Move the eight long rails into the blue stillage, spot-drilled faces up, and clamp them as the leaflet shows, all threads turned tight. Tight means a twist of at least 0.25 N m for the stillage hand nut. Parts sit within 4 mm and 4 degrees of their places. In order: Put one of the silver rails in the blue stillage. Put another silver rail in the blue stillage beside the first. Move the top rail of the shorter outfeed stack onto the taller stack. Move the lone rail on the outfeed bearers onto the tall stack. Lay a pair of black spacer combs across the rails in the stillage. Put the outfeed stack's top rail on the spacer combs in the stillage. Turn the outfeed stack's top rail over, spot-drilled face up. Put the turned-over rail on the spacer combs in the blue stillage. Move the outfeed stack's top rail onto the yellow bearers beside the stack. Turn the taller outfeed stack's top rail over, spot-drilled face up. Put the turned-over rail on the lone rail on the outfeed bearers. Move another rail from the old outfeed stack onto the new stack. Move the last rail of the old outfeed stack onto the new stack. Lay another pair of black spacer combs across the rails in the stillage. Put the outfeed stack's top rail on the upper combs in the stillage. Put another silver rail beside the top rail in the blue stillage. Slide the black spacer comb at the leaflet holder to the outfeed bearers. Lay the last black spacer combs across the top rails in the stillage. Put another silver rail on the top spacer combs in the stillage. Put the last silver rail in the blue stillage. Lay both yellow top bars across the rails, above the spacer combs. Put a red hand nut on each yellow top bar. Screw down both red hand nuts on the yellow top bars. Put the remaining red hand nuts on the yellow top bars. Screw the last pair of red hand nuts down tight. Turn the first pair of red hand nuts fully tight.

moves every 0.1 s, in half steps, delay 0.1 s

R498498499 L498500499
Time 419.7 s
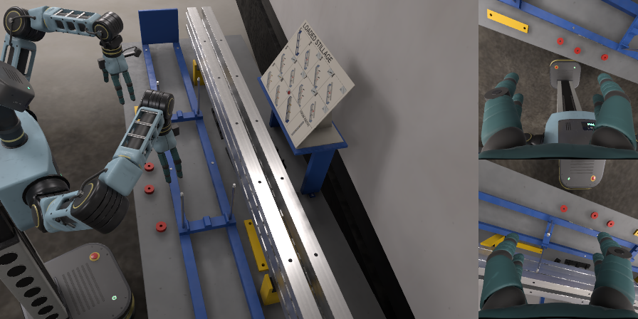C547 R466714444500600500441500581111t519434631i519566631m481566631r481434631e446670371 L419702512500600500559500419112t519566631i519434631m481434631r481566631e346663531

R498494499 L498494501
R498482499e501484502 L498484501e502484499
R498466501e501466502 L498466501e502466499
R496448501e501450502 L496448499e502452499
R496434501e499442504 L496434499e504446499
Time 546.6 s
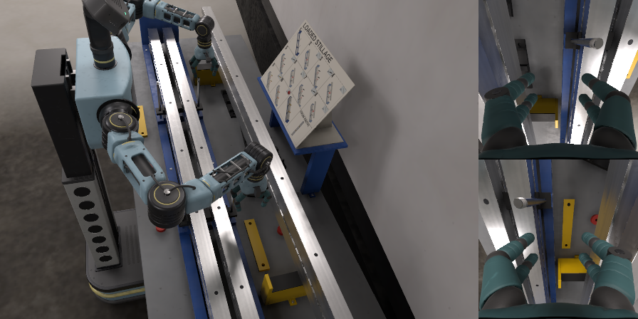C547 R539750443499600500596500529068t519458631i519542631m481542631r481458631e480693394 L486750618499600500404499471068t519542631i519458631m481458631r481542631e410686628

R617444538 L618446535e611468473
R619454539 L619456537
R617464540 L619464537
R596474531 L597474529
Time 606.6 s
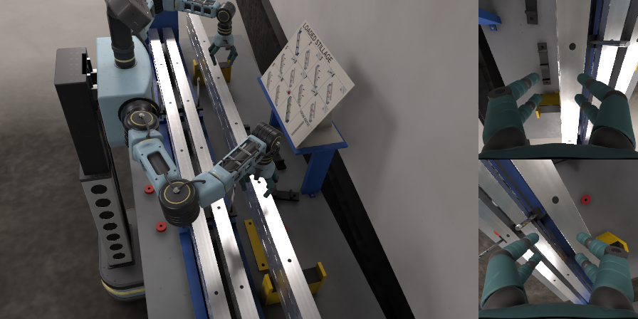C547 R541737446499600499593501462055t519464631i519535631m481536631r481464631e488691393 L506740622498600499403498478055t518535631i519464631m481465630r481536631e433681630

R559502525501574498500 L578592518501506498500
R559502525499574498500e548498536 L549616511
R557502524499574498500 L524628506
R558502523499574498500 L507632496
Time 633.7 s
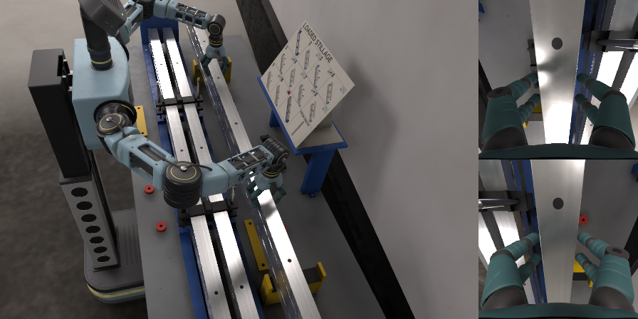C547 R546752446500600500596500529051t519467631i519534631m481535631r481466631e485685401 L493753620500600500404500471052t519533631i519465631m481466631r481534631e417685626

Rt500505500i500495500m500495500r500505500 Lt500495500i500505500m500500501r500495500
Rt500499500i500499500m500495500r500505500 Lt500498500i500500499r500495500
Rt500505499i500492499m500493499r500507499 Lt500501500r500499500
Rt500515496i500477494m500478494r500522494 Lt500490498i500516497m500517497r500487498
Rt500525492i500464486m500465486r500535486 Lt500480494i500532491m500532490r500473491
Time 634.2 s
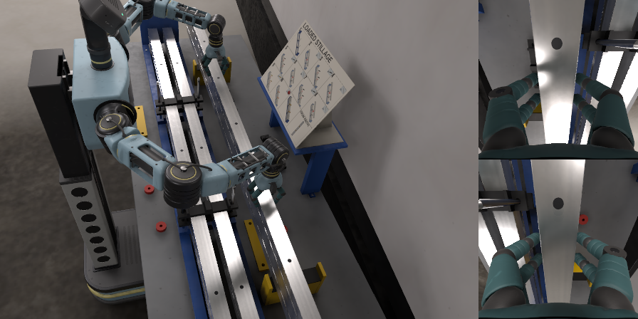C547 R546752446500600500596500529046t519469631i519531631m481531631r481469631e485685401 L493753620500600500404500471048t519530631i519466631m481466632r481530631e417685626

Rt500526491i500461484m500461484r500538484 Lt500473490i500541484m500540483r500462483
Rm500462484 Li500539484m500539484
hold
Lt500475491r500463484
R498484499 L498482501
R498458499 L498456501
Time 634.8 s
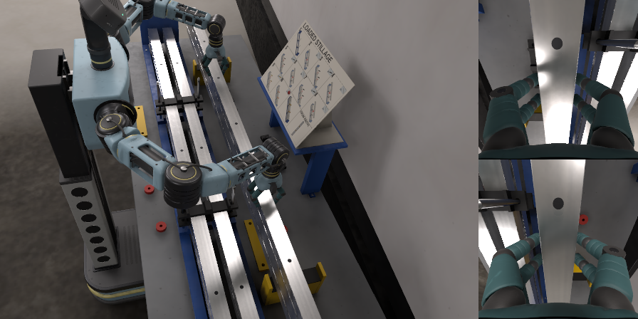C547 R546753446500600500596500529043t519471630i519530631m481530631r481470631e485685401 L493753620500600500404500471043t519528630i519469631m481469631r481528631e417685626

R491426496e493474496 L493424498
R479396493 L481396493
R449390483 L452390484
R416416474 L418418473
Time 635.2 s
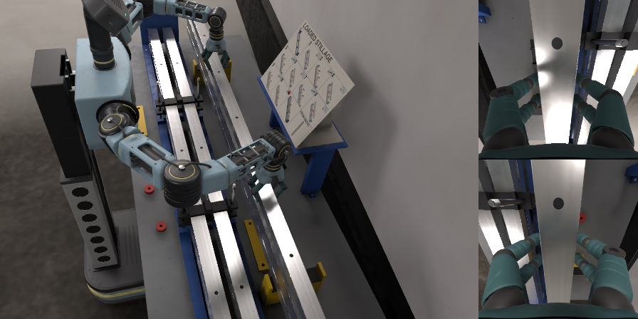C547 R545740445500600500596500529043t519471630i519530631m481530631r481471631e482682398 L492740620500600500404500471043t519528630i519469631m481469631r481528631e414683626

R390450465 L391450466
R376478460 L375478463
R372488459 L371488462
R372492459 L370492460
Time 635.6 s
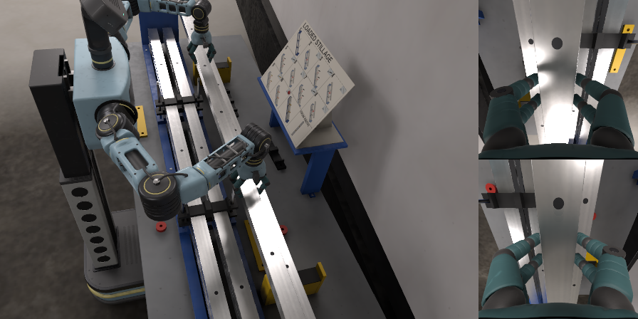C547 R526735440501600500596499529043t519471630i519530631m481530631r481471631e469685387 L473735614501600500404501471043t519528630i519469631m481469631r481528631e397686628

R370492460 L370492460
R370494460 L370492460e392556472
R376504460e393556468 L375504463e399558466
R388522463 L388522465
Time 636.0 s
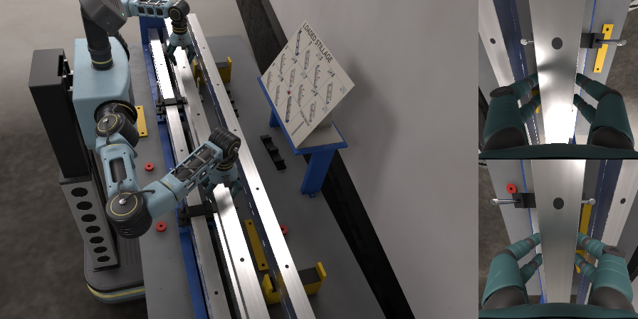C547 R505735433501600500596499529043t519471630i519530631m481530631r481471631e451693379 L452735608501600501404501471043t519528630i519469631m481469631r481528631e378695624

R413552473 L414554474
R449584483 L450584485
R477606494 L477606494e465512481
R495614497 L493614498e485504492
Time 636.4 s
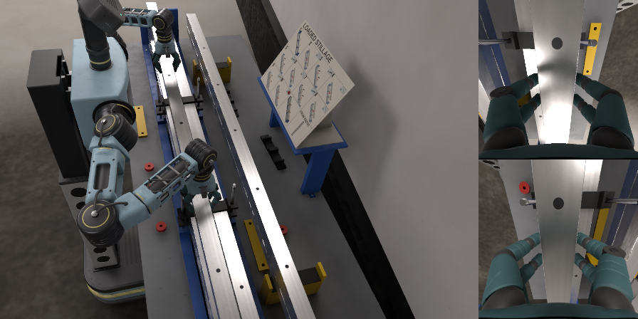C547 R495748430500600500596500529043t519471630i519530631m481530631r481471631e439699378 L442748605500600500404500471043t519528630i519469631m481469631r481528631e367700618

R498596499 L496594501
R495560497 L496560499
R493524498
L493502498
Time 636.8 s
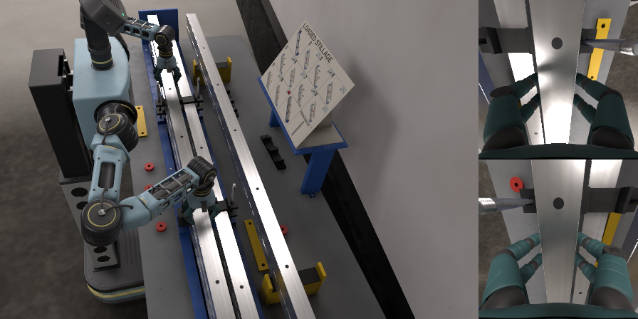C547 R495762430499600500596501529043t519471630i519530631m481530631r481471631e439698378 L442762605500600500404500471043t519528630i519469631m481469631r481528631e366700618

L496494499
hold
hold
hold
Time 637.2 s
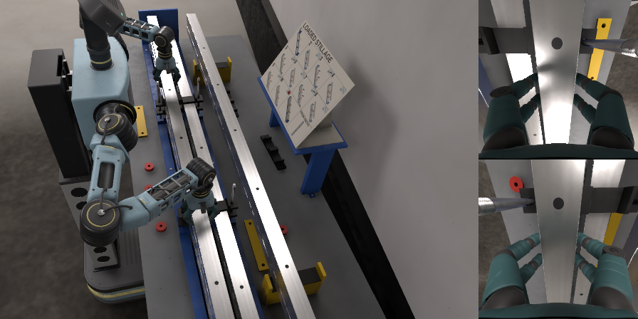C547 R495762430500600500596500529043t519471630i519530631m481530631r481471631e439698378 L442762605500600500404500471043t519528630i519469631m481469631r481528631e366700618

R498508499e502506501 L496510501
R498524499 L496526501
R498532499 L496532501500498500500
R498526499 L496526501
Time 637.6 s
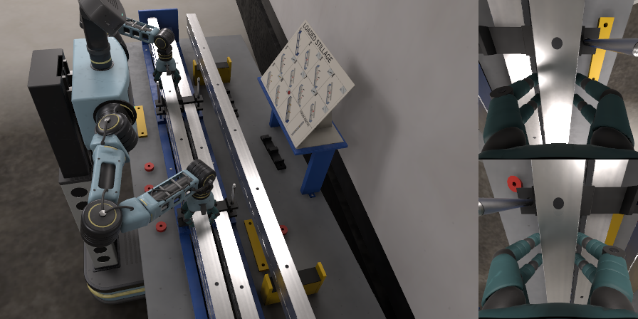C547 R495766430500600500596500529043t519471630i519530631m481530631r481471631e440698378 L442766605500600500404500471043t519528630i519469631m481469631r481528631e367700618

R498512499 L496512501
R497502497
hold
hold
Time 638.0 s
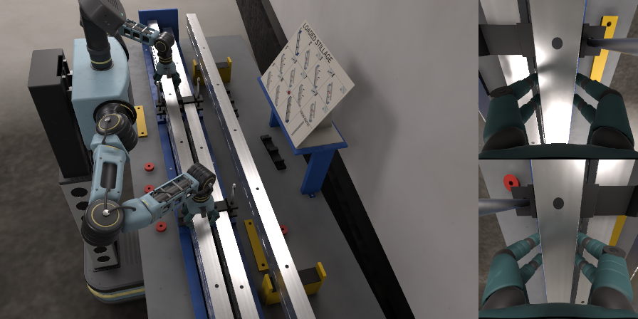C547 R495768430500600500596500529043t519471630i519530631m481530631r481471631e441698378 L442768605500600500404500471043t519528630i519469631m481469631r481528631e367700619

hold
R497506497t500513497i500479495m500480495r500520495 L496504499t500487497i500521495m500521495r500480495
Rt500501500i500501500m500501500r500501500 Lt500499500i500499500m500499500r500499500
Rt500498500i500502500m500502500r500498500 Lt500502500i500498500m500498500r500502500
Rt500496500i500503500m500503500r500496500 L498504501t500504500i500497500m500497500r500504500
Rt500489500i500509500m500509500r500489500 Lt500512500i500491500m500492500r500512500
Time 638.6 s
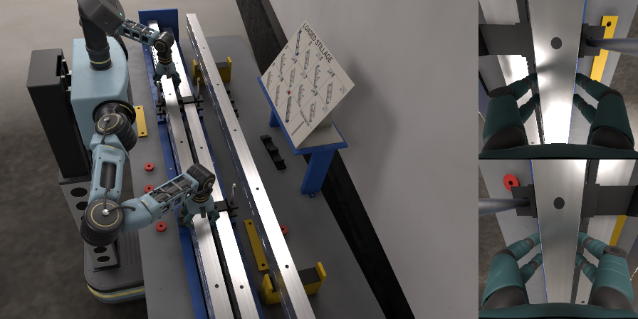C547 R495769430500600500596500529048t519469630i519533631m481533631r481469631e441698378 L441769605500600500404500471048t519530631i519465631m481465631r481530631e367699619

Rt500489500i500511500m500511500r500489500 Lt500513500i500489500m500489500r500513500
Rt500493501i500507500m500507500r500492500 Lt500509500i500494500m500494500r500509500
Lt500503500
Li500501500m500501500
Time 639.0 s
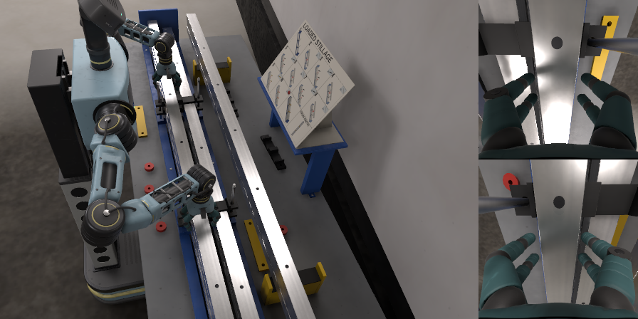C547 R495769430500600500596500529067t519458631i519542631m481542631r481459631e441698378 L441769605500600500404500471069t519542631i519457631m481457631r481541631e368699619

hold
R500484500 L500484500
R500458500 L500458500
R519440507 L518440505
R551440517 L552440514
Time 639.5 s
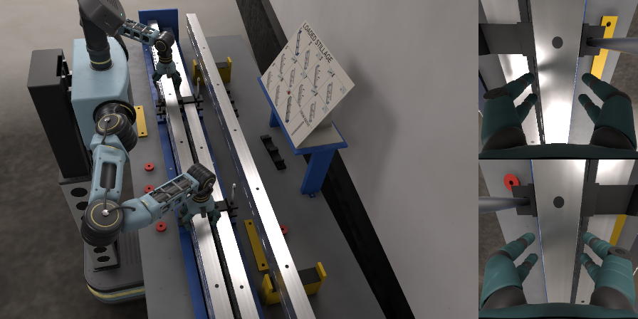C547 R495765430500600500596500529067t519458631i519542631m481542631r481458631e441698378 L442765605500600500404500470069t519542631i519458631m481458631r481542631e367699619

R587450527 L589450527
R614462534 L616462534
R625468539 L627468537
R628470541 L627470537
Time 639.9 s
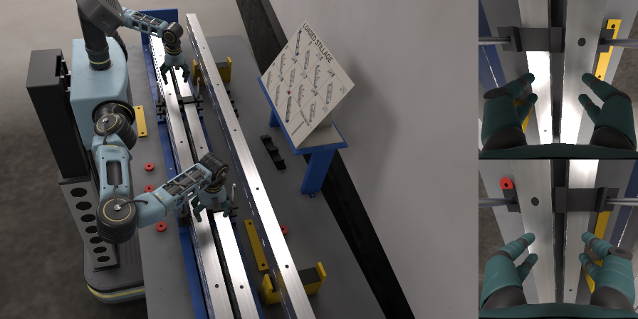C547 R509757434499600500596501529067t519458631i519542631m481542631r481458631e458692382 L456757609499600500404499470069t519542631i519458631m481458631r481542631e384693626

R624468540e611452560 L627470537
R624468540 L625470537
R623468538 L625470537e619458495
R623472538 L622472536e615462486
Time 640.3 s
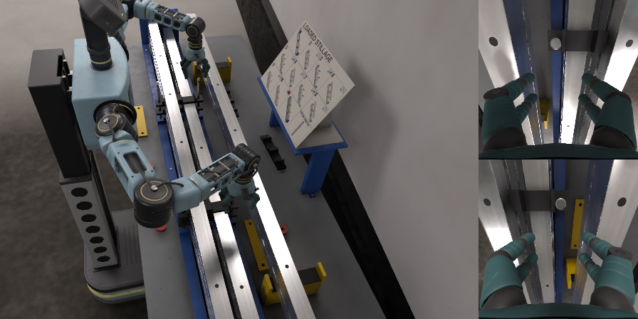C547 R530752441499600500596501529067t519458631i519542631m481542631r481458631e476685392 L477753615499600500404499470069t519542631i519458631m481458631r481542631e405686628

R600478532 L600476530
R564486521 L566484521
R529490508 L530490510
hold
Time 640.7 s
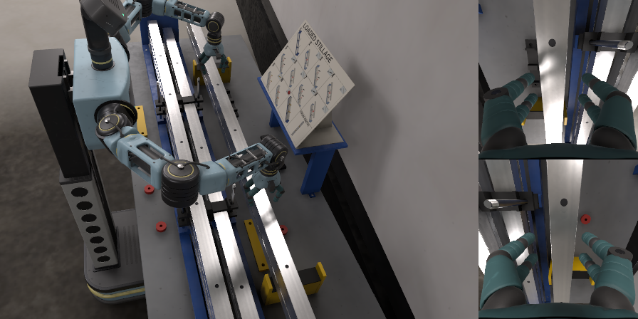C547 R546749446499600500596501529067t519458631i519542631m481542631r481458631e485682401 L493750620499600499404499471069t519542631i519458631m481458631r481542631e417682625

hold
hold
hold
R500502500
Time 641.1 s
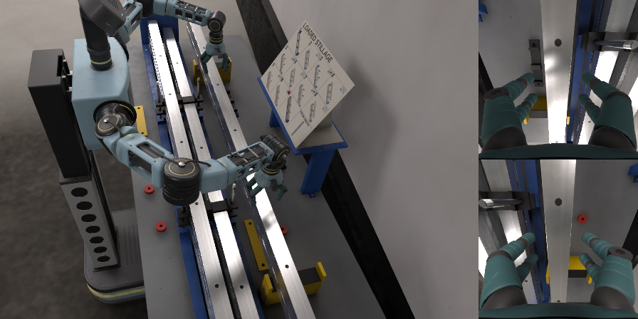C547 R546749446500600500596500529067t519458631i519542631m481542631r481458631e485682401 L493749620500600500404500471069t519542631i519458631m481458631r481542631e418682625

hold
hold
R498500499
hold
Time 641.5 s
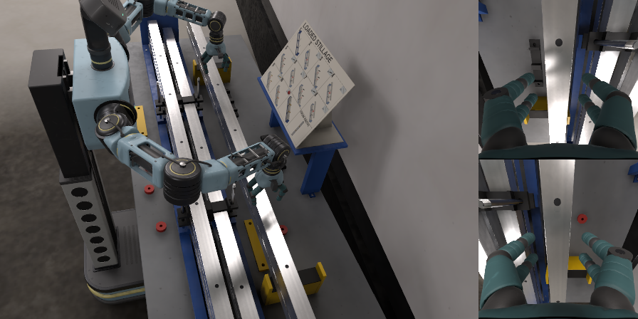C547 R546749446500600500596500529067t519458631i519542631m481542631r481458631e485682401 L493749620500600500404500471069t519542631i519458631m481458631r481542631e417682625

hold
R496530499 L496530499
R494558500 L494558500
R494572500 L494572500
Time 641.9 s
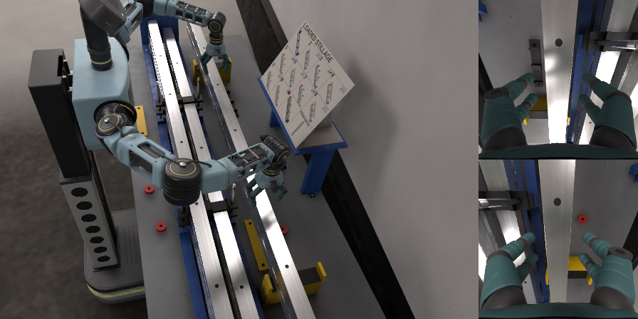C547 R546753446500600500596500529067t519458631i519542631m481542631r481458631e485683401 L493753620500600500404500471069t519542631i519458631m481458631r481542631e418684625

R496562499 L496562499
R496540499 L498540499
R498520499e501500502
L496506499
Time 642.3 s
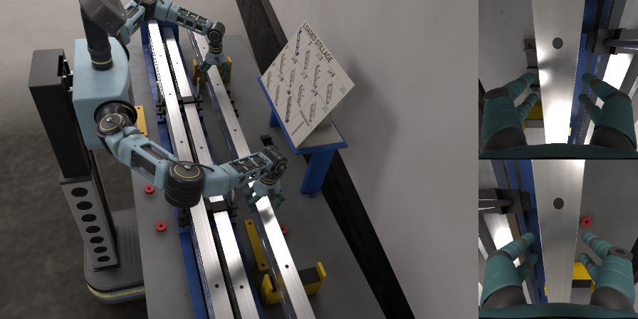C547 R546762446500600500596500529067t519458631i519542631m481542631r481458631e486686402 L493761620500600500404500471069t519542631i519458631m481458631r481542631e419686625

hold
hold
hold
hold
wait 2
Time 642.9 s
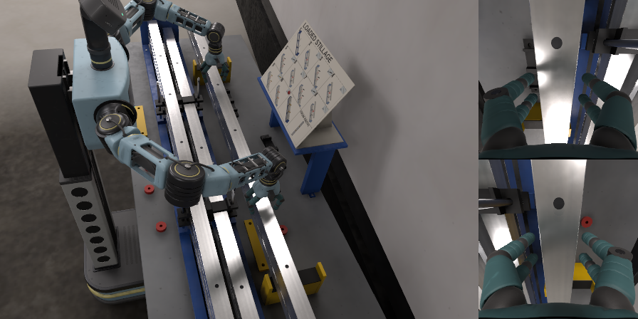C547 R546762446500600500596500529067t519458631i519542631m481542631r481458631e486685402 L493762620500600500404500471069t519542631i519458631m481458631r481542631e419686625

R496496499
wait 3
Rt500504500i500495500m500495500r500505500 Lt499494500i500505500m500504500r500494500
hold
Rt500505500i500495500m500495500r500505500 Lt500494500i500505500m500504500
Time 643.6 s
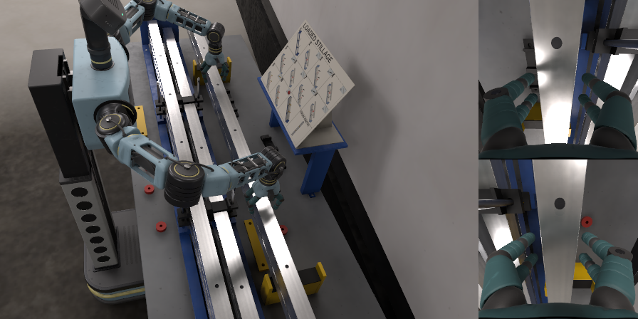C547 R546762446500600500596500529063t519460631i519540631m481540631r481460631e486685402 L493762620500600500404500471063t519539631i519460631m481459631r481539631e419686625

Rt500505500i500495500m500495500r500505500 Lt500495500i500505500m500504500r500495500
Rt500505500i500495500m500495500r500505500 Lt500495500i500505500m500505500r500495500
Rt500505500i500495500m500495500r500505500 Lt500495500i500505500m500505500r500495500
Rt500505500i500495500m500495500r500505500 Lt500495500i500505500m500505500r500495500
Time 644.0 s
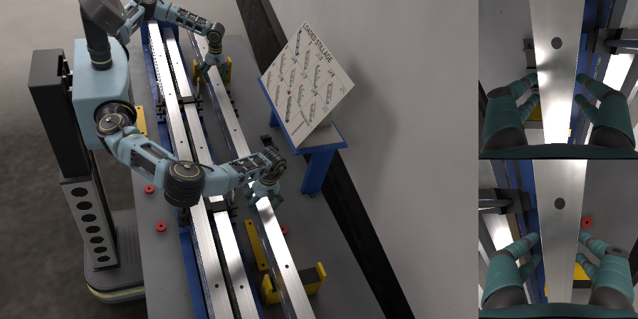C547 R546762446500600500596500529052t519466631i519535631m481535631r481466631e486685402 L493762620500600500404500471052t518533631i519465631m481464631r481533631e419686625

Rt500505500i500499500m500499500r500505500 Lt500495500i500501500m500505500r500495500
Rt500505500m500501500r500505500 Lt500499500i500499500m500500499r500495500
Rt500501500i500499500m500499500r500501500 Lt500501500r500499500
Rt500510497i500483497m500483497r500514497 Lt500491498i500516497m500516497r500487497
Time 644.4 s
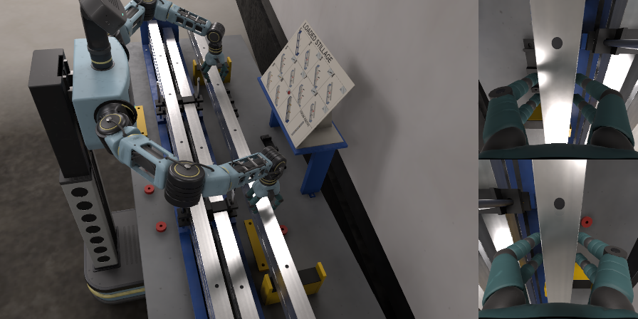C547 R546762446500600500596500529047t519471632i519534631m481534631r481470631e486685402 L493762620500600500404500471049t519530631i519465631m481465631r481529631e419686625

Rt500519494i500468490m500467490r500528491 Lt500481494i500531491m500532491r500472490
Rt500526490i500459483m500459483r500537484 Lt500474491i500541484m500541484r500462483
Rr500537484 Li500539485
R498494499i500461484m500461484 L498494499
R498472499 L498472499
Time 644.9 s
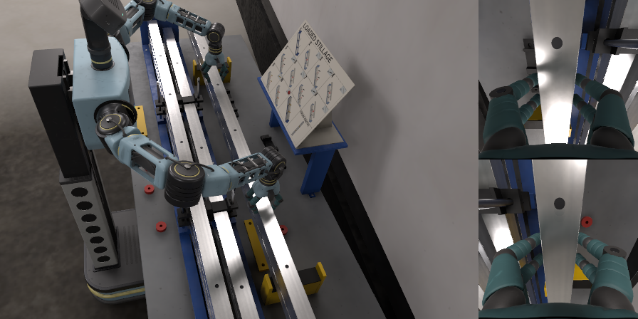C547 R546762446500600500596500529043t519472631i519532631m481531631r481472631e486685402 L493762620500600500404500471044t519528630i519468631m481468631r481527631e419686625

R498442499 L498442499
R498406499 L498406499
R491380496 L491380496e487466499
R473366491 L474366491e475464501
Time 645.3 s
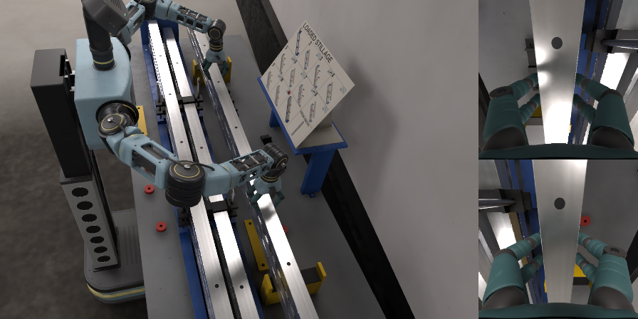C547 R546754446500600500596500529043t519472631i519532631m481531631r481472631e484683400 L493754620500600500404500471044t519527630i519468631m481468631r481527631e416684626

R453376486 L454374486
R425408476 L425408476
R400448468 L400446468
R381474463 L381474463
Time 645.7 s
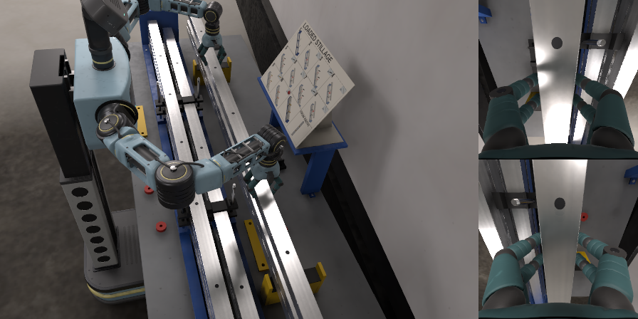C547 R539736443500600500596500529043t519472631i519532631m481531631r481472631e477681393 L486736618500600500404500471044t518528630i519468631m481468631r481527631e406682627

R375490461 L375490463
R384512464 L384510464
R402536469 L402536469
R436572479 L436570481
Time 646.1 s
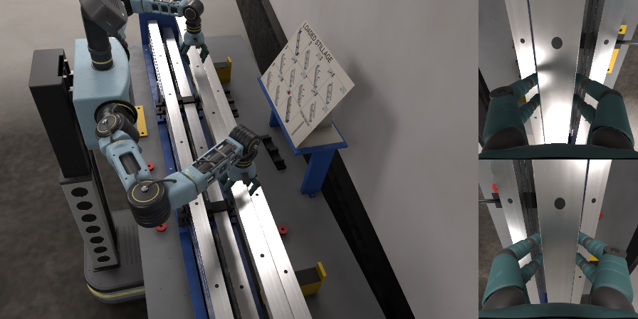C547 R519737438501600500596499529043t519472631i519532631m481531631r481472631e462689383 L466737612501600501404501471044t519528630i519468631m481468631r481527631e389690627

R466596489 L466598491
R488612495 L489612497
R496608499 L496608499
R496576499 L496576499
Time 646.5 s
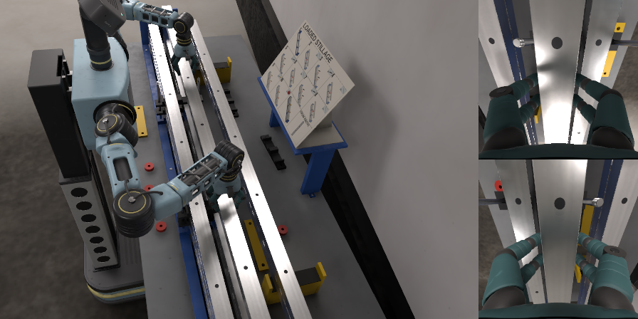C547 R514753436500600500596500529043t519472631i519532631m481531631r481472631e460692382 L461754611500600500404500471044t519528630i519468631m481468631r481527631e386692626

R493540498 L493538498
L493508498
hold
hold
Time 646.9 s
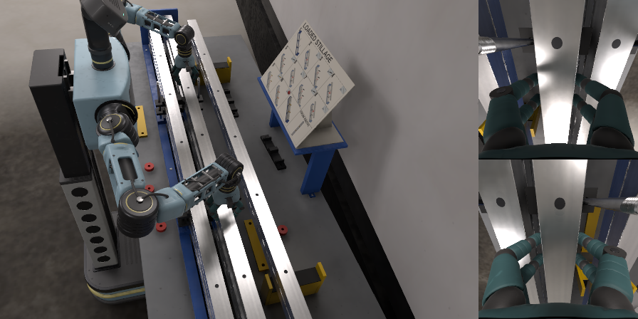C547 R514762436500600500596500529043t519472631i519532631m481531631r481472631e460692382 L461762610500600500404500471044t518528630i519468631m481468631r481527631e387693626

hold
R498510501 L496510501
R496526501 L494526502
R496532501 L494534502
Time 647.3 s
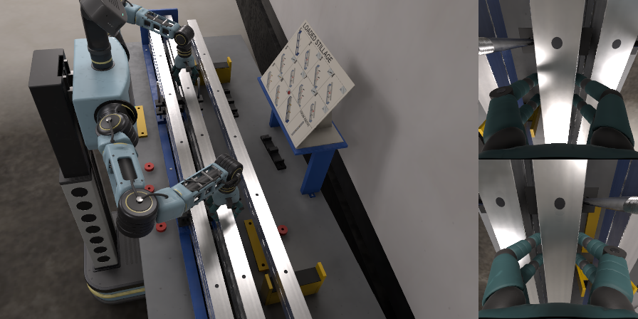C547 R514763436500600500596500529043t519472631i519532631m481531631r481472631e461692383 L461763610500600500404500471044t519527630i519468631m481468631r481527631e387693627

R496526499 L496526501499502498500
R498512499 L496512499
R498500499501502498500 L496502499
hold
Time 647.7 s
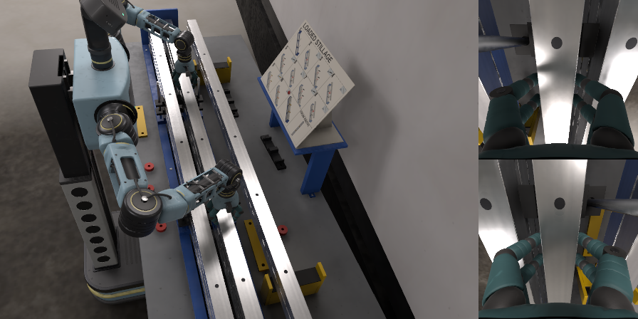C547 R514768436500600500596500529043t519472631i519532631m481531631r481472631e462692383 L461768611500600500404500471043t519527630i519468631m481468631r481527631e388693627

hold
hold
R498506499t500519494i500470490m500470490r500528490 L498506499t500481494i500531490m500531490r500471489
Rt500507499i500489498m500489498r500510498 Lt500494499i500511498m500511498r500490498
Rt500499500i500501500m500501500r500499500 Lt500501500i500499500m500499500r500501500
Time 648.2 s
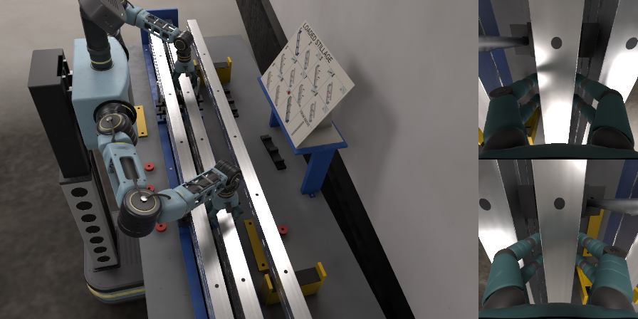C547 R514768436501600500596499529044t519472631i519532631m481532631r481472631e462692383 L461768611501600500404501471044t519528630i519467631m481467631r481528631e388693627

Rt500497500i500503500m500503500r500497500 Lt500503500i500497500m500497500r500503500
Rt500495500i500504500m500504500r500495500 Lt500505500i500496500m500496500r500505500
R498502499t500490500i500508500m500508500r500490500 Lt500511500i500492500m500492500r500511500
R498498499500500500500i500506500m500506500 Lt500509500i500494500m500494500
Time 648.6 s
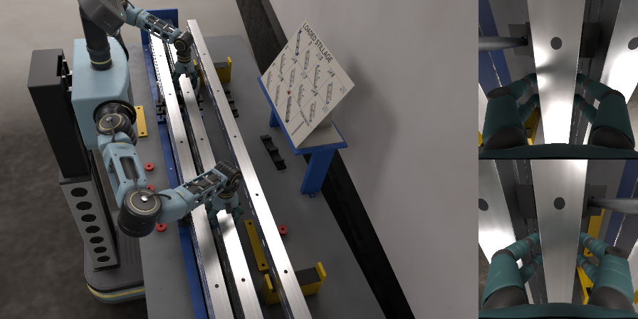C547 R514769436500600500596500529055t519466631i519537631m481537631r481466631e462692383 L461769611500600500404500471056t519534630i519462631m481462631r481533631e389693627

R496498499t500495500i500502500m500502500r500495500 L496498499t500505500i500498500m500498500r500506500
R498494499 L496494499i500501500m500501500
R498476499 L498476501t500500501
R500450500 L498452501
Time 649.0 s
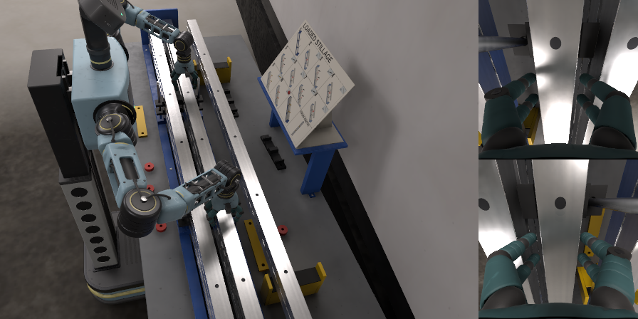C547 R514768436500600500596500529062t519461631i519540631m481540631r481462631e462692383 L460768611500600500404500471063t519539631i519460631m481460631r481539631e388693627

R502426501 L504426501
R510412506 L509410504
R519400507 L519400507
R526394509 L526394509
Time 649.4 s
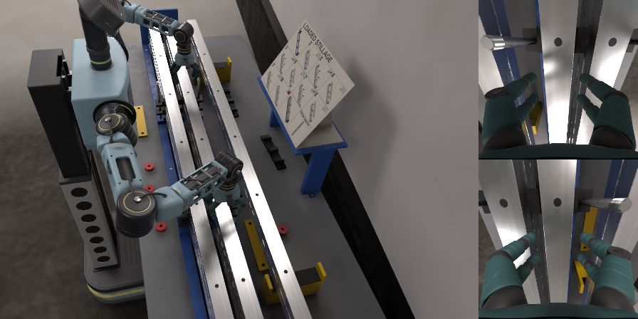C547 R515755437501600500596499529062t519461631i519539631m481539631r481462631e461691383 L462755611501600500404501471062t519539631i519460631m481460631r481539631e387692627

R528392511 L530392512
R526398511 L528396511
R519424509 L521424507
R510454506 L511454503
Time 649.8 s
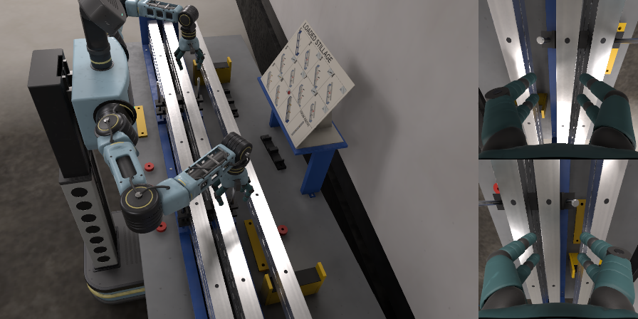C547 R520739438501600500596499529062t519461631i519539631m481539631r481462631e465688385 L467738613500600500404500471062t519539631i519460631m481460631r481539631e391689627

hold
hold
hold
hold
B500499500
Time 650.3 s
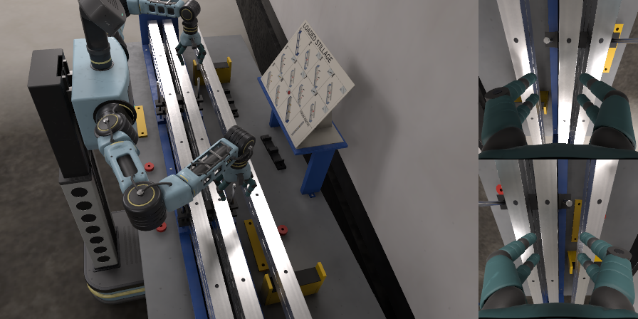C547 R520736439500600500596500529062t519461631i519539631m481539631r481462631e466688385 L467736613500600500404500471062t519539631i519460631m481460631r481539631e392689627

B500493500
B500481500
B501467500
B501455500
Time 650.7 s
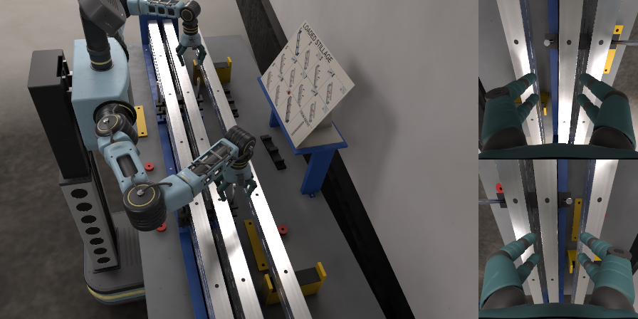C547 R521736435501600499596500529062t519461631i519539631m481539631r481462631e468688378 L468737610500600499404500471062t519539631i519460631m481460631r481539631e394688621

B502446499
B502441499
B501440500
L497500503500498500500 B501443500
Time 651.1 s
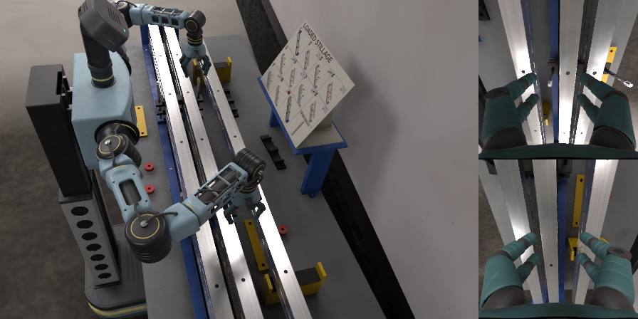C547 R529736411500600500596500529062t519461631i519539631m481539631r481462631e475688355 L476736586500600500404500472062t519539631i519460631m481460631r481539631e402688598

B501449500
B501459500
B501472500
B501486500
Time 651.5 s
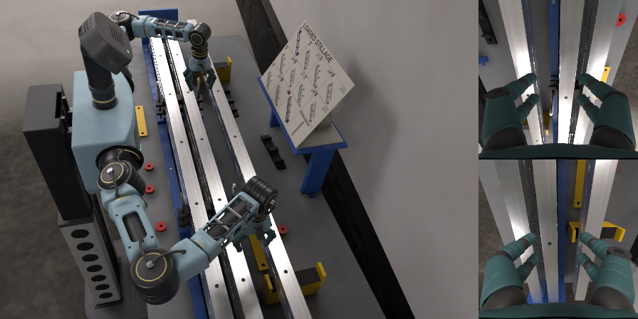C547 R535737392500600501596500529062t519461631i519539631m481539631r481462631e480688339 L482736567500600500404500471062t519539631i519460631m481460631r481539631e407689581

hold
hold
hold
hold
